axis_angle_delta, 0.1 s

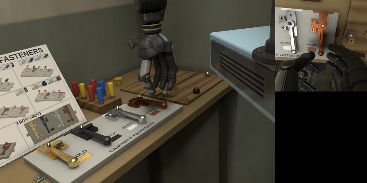R 454 324 100, 1 0 -100, 73 -69 1, 34, tips 0 -30 175, 30 27 178, 0 27 178, -30 27 178. Base. Camera -372 403 401, 94 -1 -35, -6 -99 -11

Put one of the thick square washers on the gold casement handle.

position: 0.0 0.0 0.0; gripper: 4.4; thumb: 0.0 -0.7 0.3; index: 0.0 1.2 0.3; middle: 0.0 0.8 0.2; ring: 0.0 1.2 0.3
base: 0.0 0.0 0.0
